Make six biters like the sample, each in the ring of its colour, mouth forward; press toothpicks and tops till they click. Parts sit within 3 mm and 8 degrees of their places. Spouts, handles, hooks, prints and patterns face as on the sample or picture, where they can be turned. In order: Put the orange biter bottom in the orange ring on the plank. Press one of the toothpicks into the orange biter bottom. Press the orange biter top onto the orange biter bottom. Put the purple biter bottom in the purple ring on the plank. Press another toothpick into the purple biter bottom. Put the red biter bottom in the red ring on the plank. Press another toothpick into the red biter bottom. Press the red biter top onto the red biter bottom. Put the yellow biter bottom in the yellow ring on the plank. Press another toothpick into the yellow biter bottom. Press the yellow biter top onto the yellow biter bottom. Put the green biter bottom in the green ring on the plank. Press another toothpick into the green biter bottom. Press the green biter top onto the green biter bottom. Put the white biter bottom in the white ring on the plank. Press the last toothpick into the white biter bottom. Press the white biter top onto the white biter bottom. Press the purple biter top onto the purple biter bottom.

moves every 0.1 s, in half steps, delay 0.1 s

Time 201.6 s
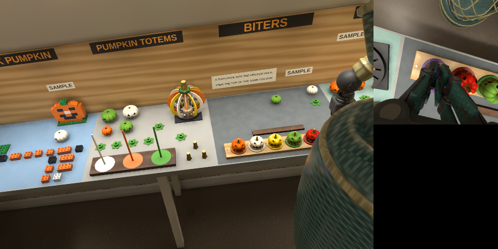C542 R629739490499600500400499495008e710594474

hold
R498498499
hold
hold
R501500498
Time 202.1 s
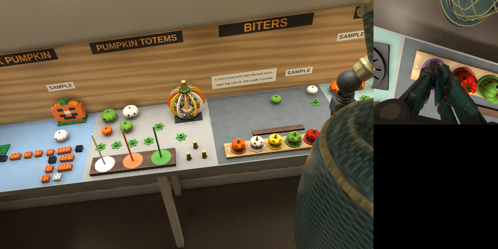C542 R629739490499600500400499495008e710594474

hold
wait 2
R499512502
R498524504
R498524504e500526516
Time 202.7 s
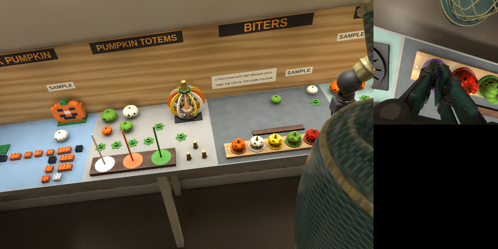C542 R629740490499600500400499495008e710596476

R499516502500500500516e504520509
R499508497
hold
hold
